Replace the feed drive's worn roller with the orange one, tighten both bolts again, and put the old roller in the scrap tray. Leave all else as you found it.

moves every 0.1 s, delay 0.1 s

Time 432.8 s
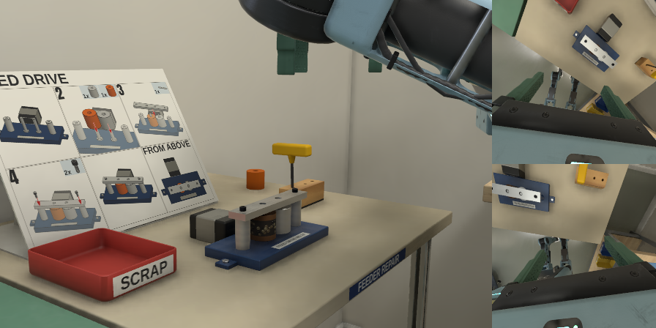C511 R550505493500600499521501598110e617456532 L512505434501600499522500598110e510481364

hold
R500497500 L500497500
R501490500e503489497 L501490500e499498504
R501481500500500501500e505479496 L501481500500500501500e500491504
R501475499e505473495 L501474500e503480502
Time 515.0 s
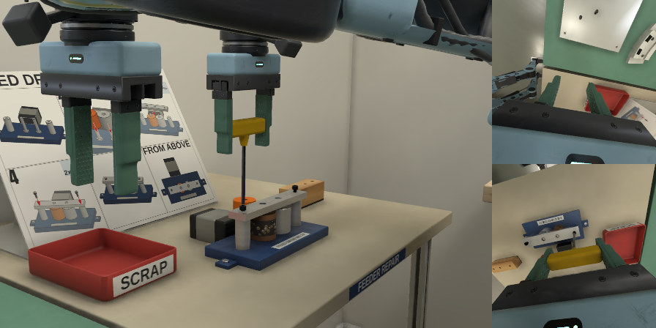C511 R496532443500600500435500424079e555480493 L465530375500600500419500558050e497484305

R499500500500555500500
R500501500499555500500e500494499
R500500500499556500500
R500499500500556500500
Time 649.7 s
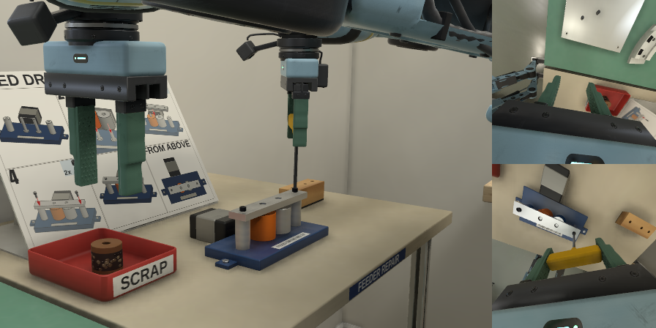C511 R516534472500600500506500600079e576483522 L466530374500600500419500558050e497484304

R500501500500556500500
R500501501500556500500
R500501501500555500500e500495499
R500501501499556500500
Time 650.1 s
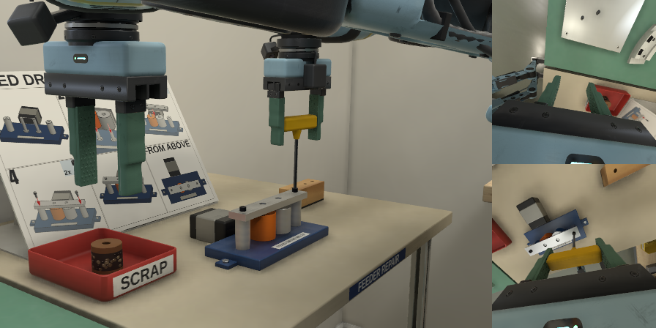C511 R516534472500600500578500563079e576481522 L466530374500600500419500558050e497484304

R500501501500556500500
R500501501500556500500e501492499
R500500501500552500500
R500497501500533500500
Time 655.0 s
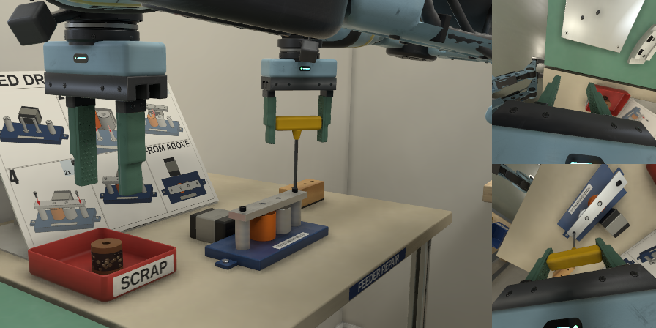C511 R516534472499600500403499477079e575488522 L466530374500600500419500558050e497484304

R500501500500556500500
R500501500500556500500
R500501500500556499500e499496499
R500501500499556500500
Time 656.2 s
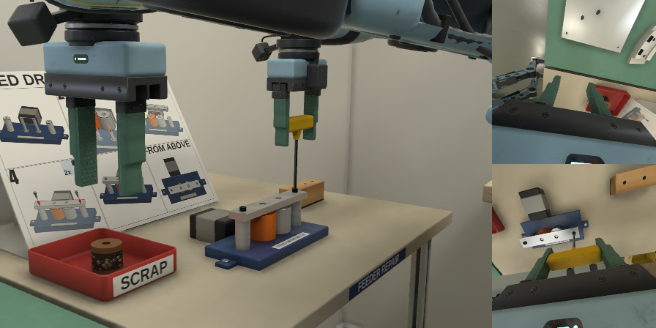C511 R516534472500600500563500578079e576483522 L466530374500600500419500558050e497484304

R500501501500556500500
R500501501500556500500e500495499
R500501501500555500500
R500501501500552500500
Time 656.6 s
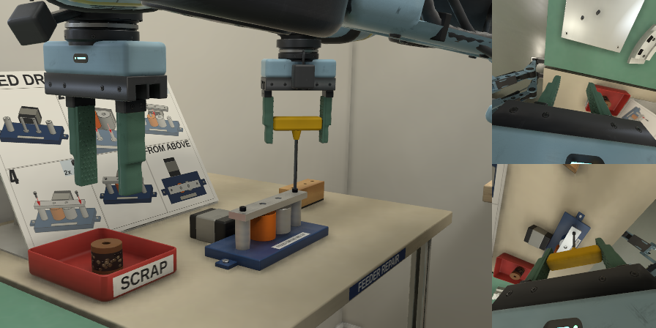C511 R516534473500600500600500506079e576481522 L466530374500600500419500558050e497484304

R500497501500533500500
R500494501501508500500
R500493501501479500500e500495499
R500494500501457500500e500496499
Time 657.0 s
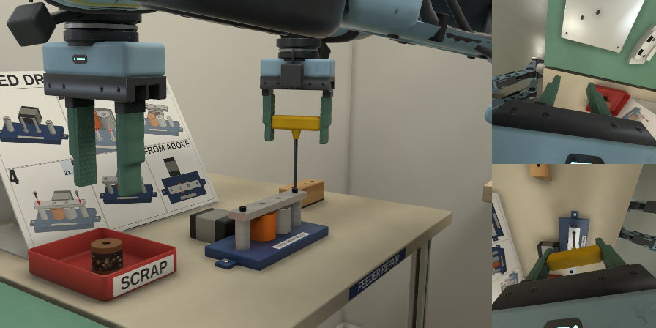C511 R516533473500600500596500473079e577481522 L465530374500600500419500558050e497484304

R500499499500446500500
R499500499500444500500
R500501500500445500500
R500500499501445500500e499504500
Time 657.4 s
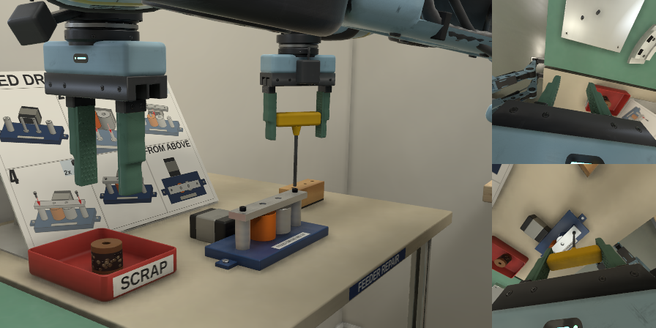C511 R516532473500600500587500549079e576481522 L466530374500600500419500558050e497484304

R500500500501444500500
R500500499500444500500e498503499
R500500499500444499500
R500500500501444500500
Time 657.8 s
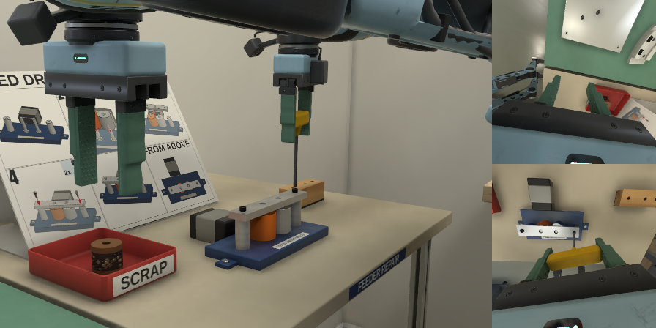C511 R516532472500600500524500597079e576483522 L466530374500600500419500558050e497484304

R500500500500444500500e500502500
R501500500500445500500
R500500500500445500500
R500501500501444500500e499503500
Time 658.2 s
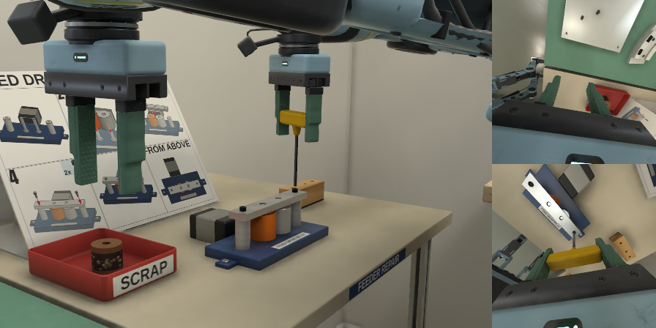C511 R516532472500600500445500583079e576485522 L466530374500600500419500558050e497484304

R500500500501444500500
R501500500500444500500
R501500500500444500500e500502500
R500500500501444500500
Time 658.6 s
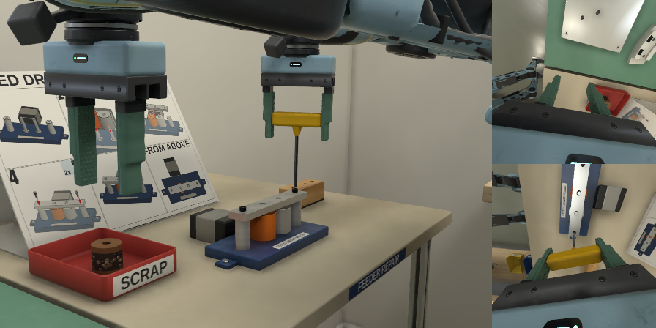C511 R516533472500600500401500516079e575487522 L466530374500600500419500558050e497484304

R500500500501445500500
R500501500500445499500e501503501
R500500500500444500500
R500500500500444500500
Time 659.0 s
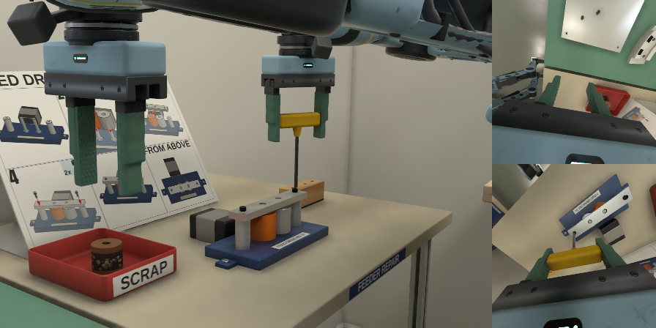C511 R516533472500600500421500438079e575488522 L466530374500600500419500558050e497484304

R500501500500444500500e501502501
R499500501500444500500
R499499501500445500500
R500500500500448500500
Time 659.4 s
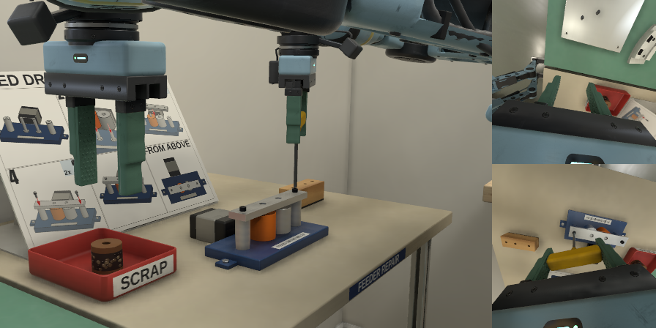C511 R516533473500600500492500400079e575488522 L466530374500600500419500558050e497484304

R500501500500467500500
R500503500500488500500
R500504500
R500504500e500498500
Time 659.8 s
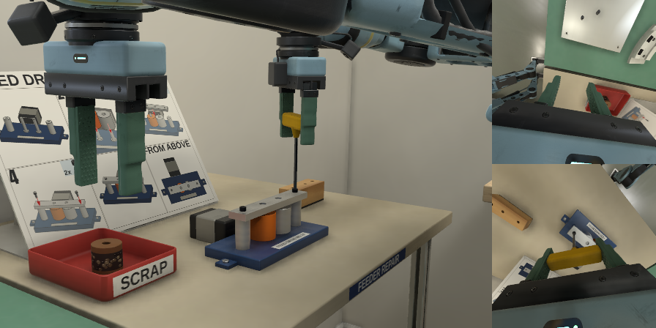C511 R516534472500600500531500405079e575490522 L466530374500600500419500558050e497484304

R500503500
hold
hold
R500501500500522500500
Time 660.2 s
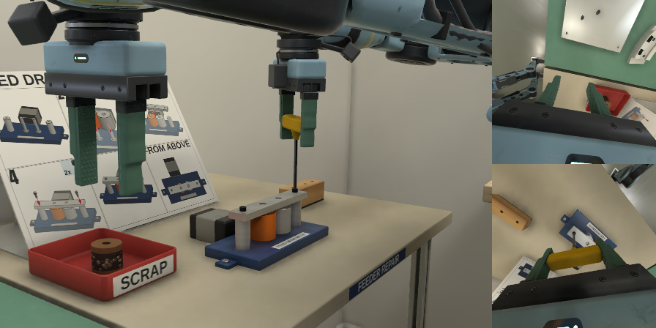C511 R516534472500600500531500405079e575490522 L466530374500600500419500558050e497484304

R500501500500545500500
R500501500500555500500
R501501500500557500500e500497500
R501501500500557500500
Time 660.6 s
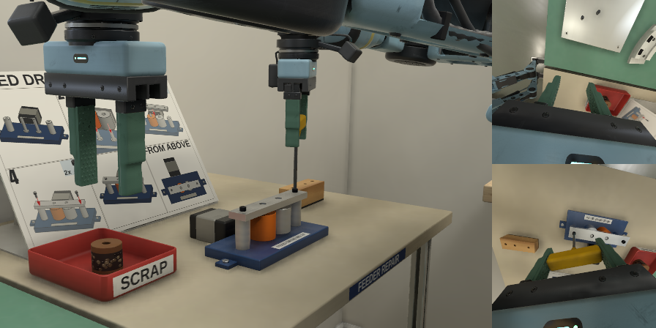C511 R516534472500600500470500405079e575490522 L466530374500600500419500558050e497484304

R501501500500557500500
R500501500500557500500e500497500
R500501500500554500500
R500501500500536500500
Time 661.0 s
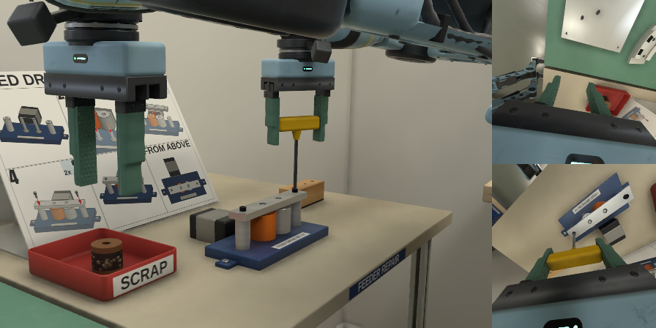C511 R516534472500600500411500455079e575489522 L466530374500600500419500558050e497484304

hold
hold
hold
R501501500500495500500
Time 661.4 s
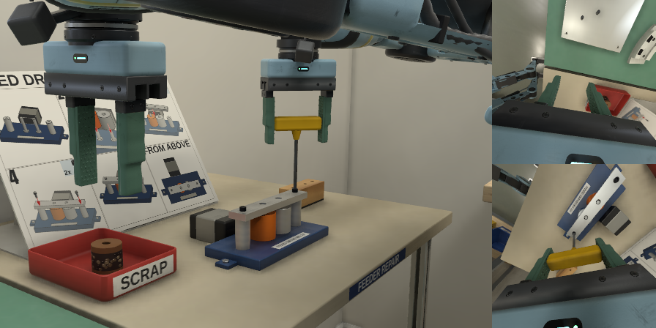C511 R516534472500600500404500473079e575488522 L466530374500600500419500558050e497484304

R501500500500488500500
R501491500500489500500
R501483502500498499500
R501482505500513500500e502488500
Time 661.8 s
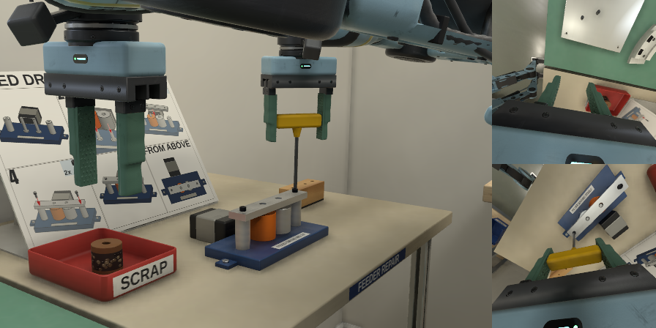C511 R516532472500600500407500463079e575488522 L466530374500600500419500558050e497484304

R500489509500527500500e504490502
R501495513500538500500e507494505
R501499516499544500500e509498507
R501499517500546500500e509499507
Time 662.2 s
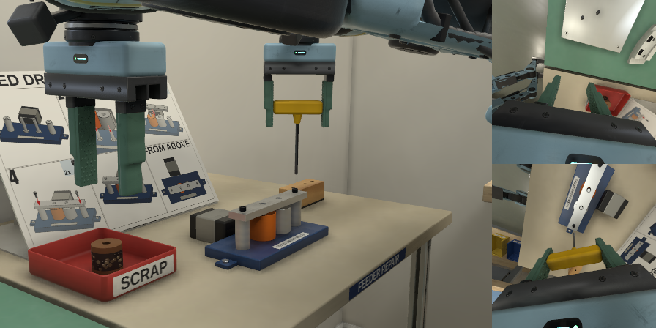C511 R517528477500600500400500506079e577484523 L466530374500600500419500558050e497484304

R501500517500547500500e508498506
R501500517500547500500e510497507
R501499517500547500500e509497506
R502500517500547500500e509498506
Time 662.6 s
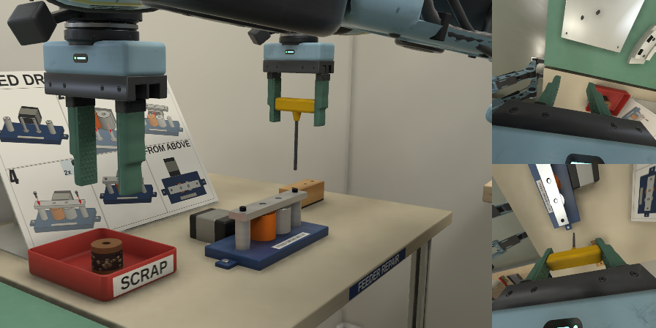C511 R517528484500600500427500568079e581483526 L466530374500600500419500558050e497484304

R501500517500547500500e509498506
R501500516500546500500e508498505
R501500516500546500500e508499505
R501499517500547500500e508499505
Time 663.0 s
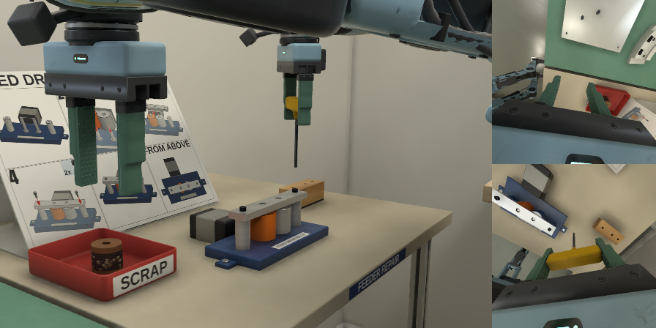C511 R517528491500600500487500599079e584483529 L466530374500600500419500558050e497484304

R501500517500547500500e509497505
R501500517500547500500
R501500516500547501500
R501501517500547500500
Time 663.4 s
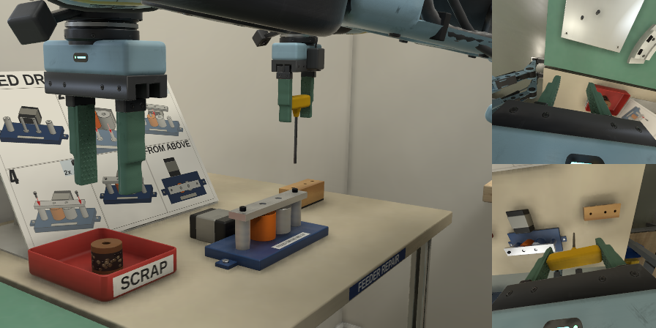C511 R518528499500600500554500584079e587482531 L466530374500600500419500558050e497484304

R501499517500546500500
R501500516500546500500e507496503
R501500516500547501500e507494503
R502501516500547500500
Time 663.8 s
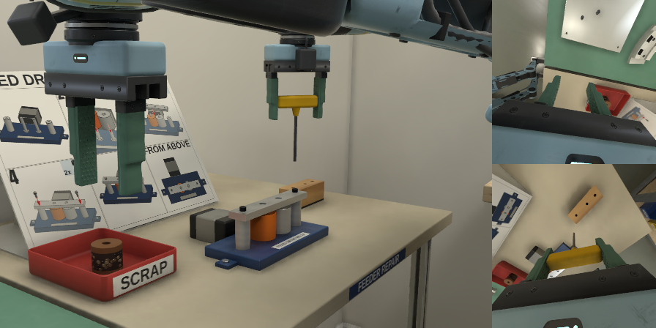C511 R518528506500600500595500530079e590481532 L466530374500600500419500558050e497484304

R502502514499547500500
R501504512499547500500
R500507511500544500500
R500514511500530500500e503503502
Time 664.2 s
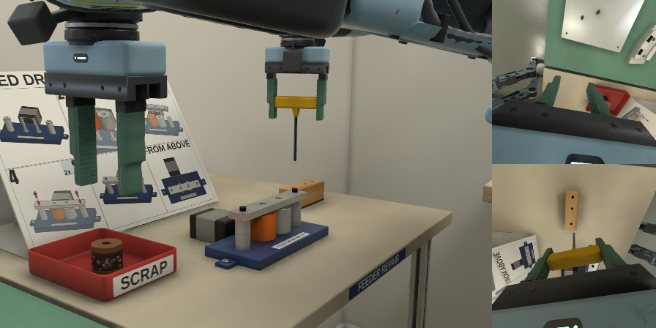C511 R519529512500600500592500462079e593481534 L466530374500600500419500558050e497484304

R500520510500514500500
R501523507500505500500
R501523503
R500513500
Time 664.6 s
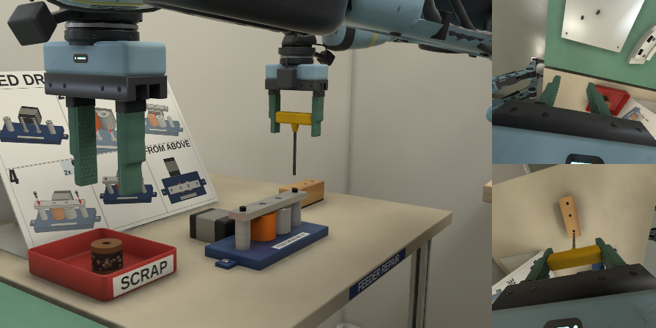C511 R519538515500600500582499443079e594484535 L466530374500600500419500558050e497484304

hold
R500500500
R500500500
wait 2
R499504500
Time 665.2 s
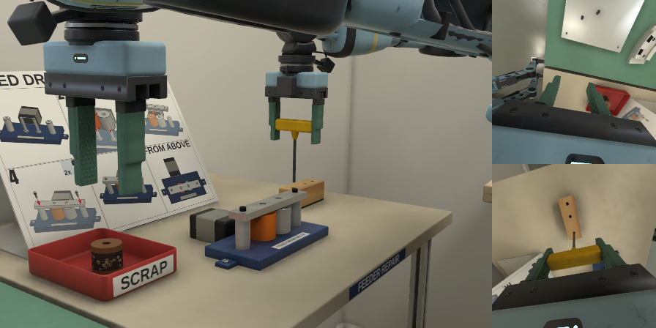C511 R519540515500600500583500444079e594486535 L466530374500600500419500558050e497484304

R499508499
R500511499
R500510500
hold
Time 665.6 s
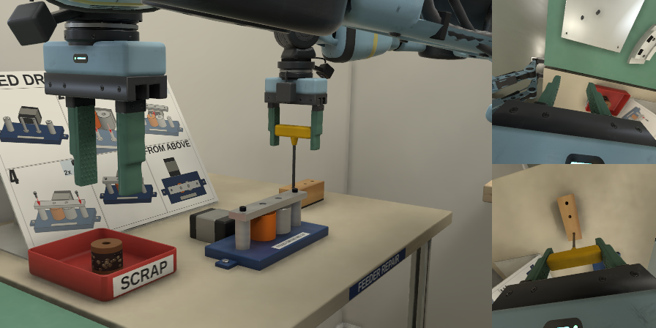C511 R519544515500600500583500444079e594487535 L466530374500600500419500558050e497484304

hold
R500500500
hold
R500501500
R500507500
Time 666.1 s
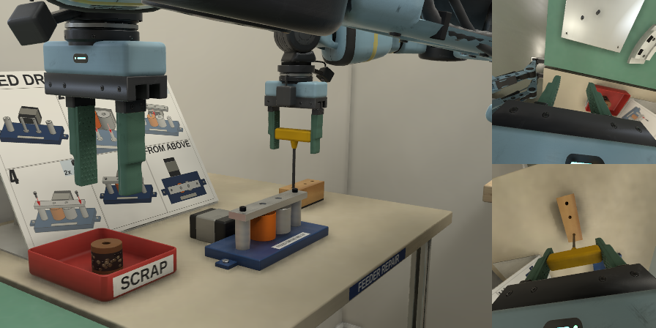C511 R519545515500600500583500444079e594488535 L466530374500600500419500558050e497484304

R500515500
R500518500
R500516500
R500509500
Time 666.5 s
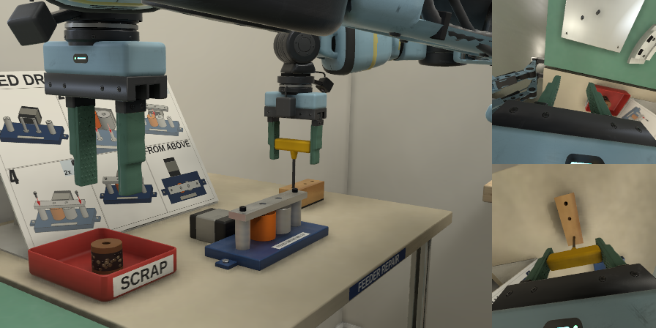C511 R519551515500600500583500444079e594491535 L466530374500600500419500558050e497484304

R500503500
hold
hold
R500501500500500500527
hold
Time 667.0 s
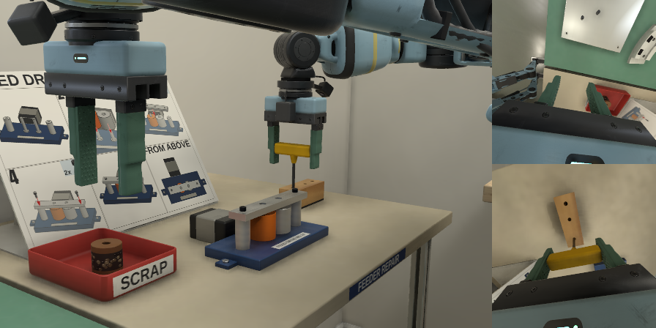C511 R519552515500600500583500444079e594492535 L466530374500600500419500558050e497484304

hold
hold
hold
hold
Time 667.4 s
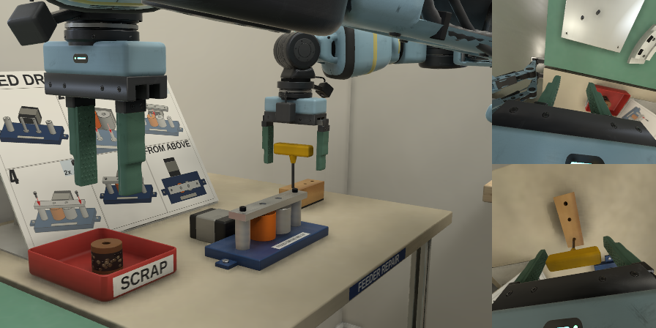C511 R519552515500600500583500444106e594492535 L466530374500600500419500558050e497484304

R500494500e500493500
R500482500
R500469500
R500460500
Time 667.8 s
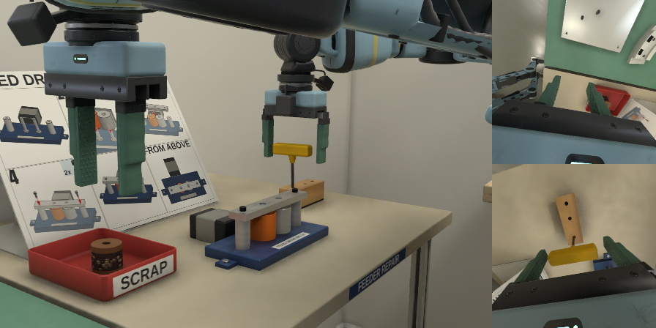C511 R518547515500600500583500444106e594490535 L466530374500600500419500558050e497484304

R500458500
R500461499
R501468500e499483497
R500475500
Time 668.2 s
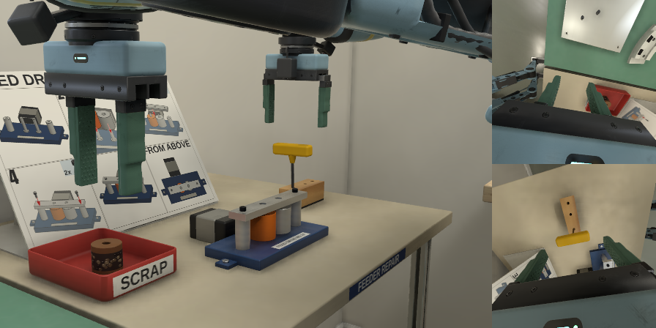C511 R518530515500600500583500444106e594483534 L466530374500600500419500558050e497484304

R500484500
R500493499
hold
hold
